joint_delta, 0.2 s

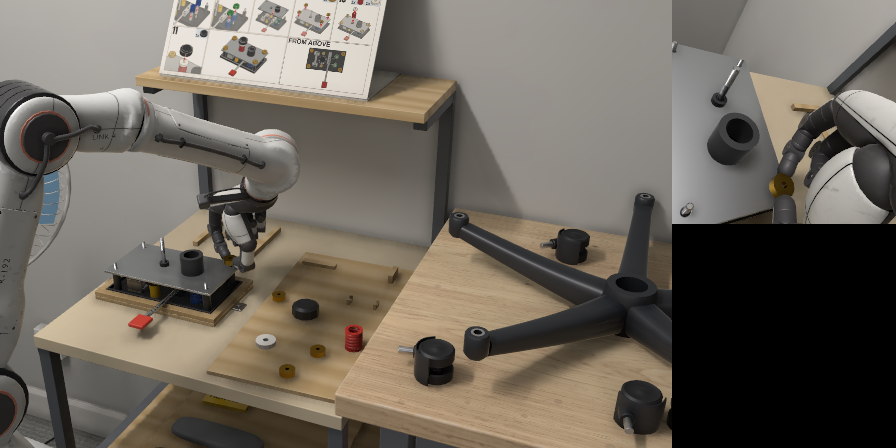R joints 20 16 101 26 70 -115, 618 -44 58, 2 4 -100, 59 80 5, 7, tips 20 45 154, 29 84 157, 9 63 98, -14 58 88, -31 57 79. Torso joints 342. Base. Camera -494 -786 785, 81 39 -44, 43 -90 1

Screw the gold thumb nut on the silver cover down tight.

R500499501501500499493t506505498i498495497m500500500r500500500l500500500 B500500500
